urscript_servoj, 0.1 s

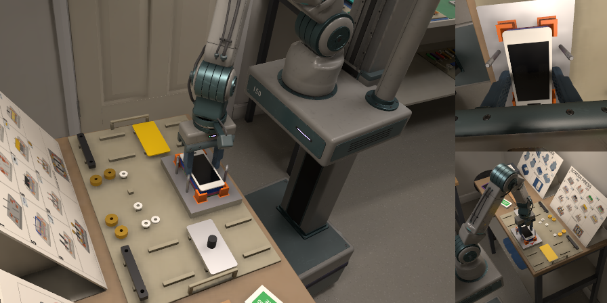R joints 5 33 24 124 -29 28 -42, 454 113 63, 0 0 -100, 99 -11 0, 57. Torso joints 549. Base. Camera 878 690 746, -49 -57 -66, -83 54 14
servoj([0.0799, 0.5753, 0.4258, 2.1677, -0.4994, 0.4899, -0.7295])
rq_move(122)
set_torso([0.549])
set_base([0.000, 0.000, 0.0000])

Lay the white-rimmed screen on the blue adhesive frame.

servoj([0.0715, 0.5869, 0.4157, 2.1672, -0.5081, 0.4784, -0.7221])
rq_move(129)
set_base([0.000, 0.000, 0.0001])
